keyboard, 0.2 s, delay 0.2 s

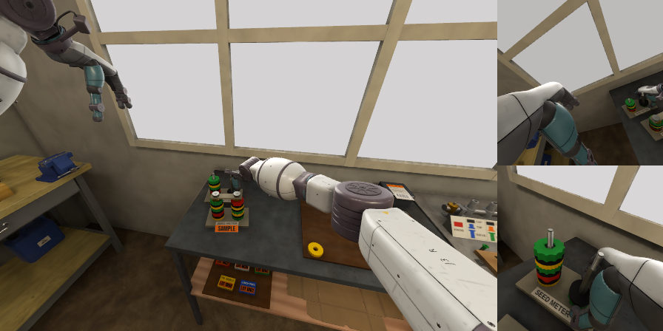R -88 622 756, -28 96 -6, -14 2 99, 40, tips 22 16 146, 22 100 147, 9 54 92. L -399 131 540, 0 100 0, 7 0 -100, 119, tips 22 14 152, 30 -130 154, 6 -130 154. Base. Camera 661, 0 52 86, 100 0 0

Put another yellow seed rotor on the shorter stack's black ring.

R> d1 r8
